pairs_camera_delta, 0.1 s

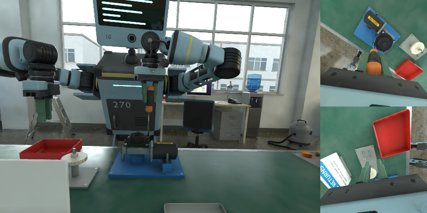R -389 36 546, -4 99 14, -3 -14 99, 19. L -42 -28 629, -3 99 15, -89 4 -44, 29. Base. Camera 318, 4 -99 -15

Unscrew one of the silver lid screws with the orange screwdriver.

R: position x=+0 y=+0 z=+0 | L: position x=-2 y=+1 z=+0 rotation rx=-0.7 ry=+29.2 rz=+4.5 grip=-29 | base forward=+0 left=+0 turn_left=+0.0
